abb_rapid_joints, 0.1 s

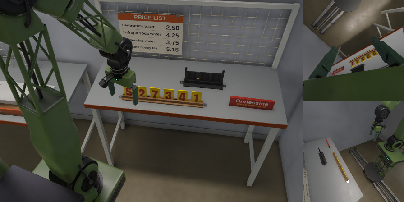R joints 8 0 147 0 34 0, 391 -44 438, 0 0 -100, 12 99 0, 104. Torso joints 816. Base. Camera -256 -493 1239, 61 31 -73, 40 -91 -5
MoveAbsJ [7.6,-0.4,146.7,-0.1,34.0,-0.5], vmax, fine, tool0;
g_MoveTo 104.0;
Set_torso [815.6];
Set_base [0.0,0.0,0.0];

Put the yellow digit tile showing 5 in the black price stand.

MoveAbsJ [6.3,0.9,146.2,-0.2,33.2,0.4], vmax, fine, tool0;
Set_base [0.0,-0.1,0.0];
